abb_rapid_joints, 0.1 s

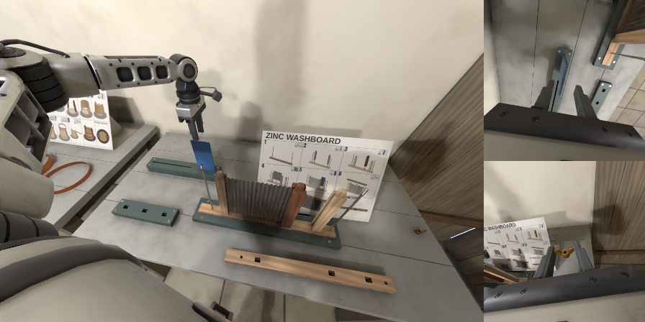R joints 96 96 -104 102 -47 26 -51, 496 -430 332, 82 39 -41, 43 -90 0, 35. L joints 103 58 -110 82 98 -82 -55, 493 374 247, 0 -1 -100, -97 -22 0, 39. Torso joints 467. Base. Head 24 45. Camera 115 33 583, 65 29 -70, 41 -91 0
T_ROB_R: MoveAbsJ [96.4,96.2,-103.8,101.6,-46.8,25.5,-50.6], vmax, fine, tool0;
T_ROB_R: g_MoveTo 35.0;
T_ROB_L: MoveAbsJ [102.7,58.1,-109.7,82.1,98.1,-82.1,-54.8], vmax, fine, tool0;
T_ROB_L: g_MoveTo 38.8;
Set_torso [467.0];
Set_base [0.0,0.0,0.0];
Set_head [24.0,44.6];

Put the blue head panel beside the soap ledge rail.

T_ROB_R: MoveAbsJ [96.5,96.2,-103.8,101.6,-46.7,25.5,-50.6], vmax, fine, tool0;
T_ROB_R: g_MoveTo 25.0;
T_ROB_L: MoveAbsJ [102.1,58.0,-109.7,81.2,97.8,-81.4,-55.4], vmax, fine, tool0;
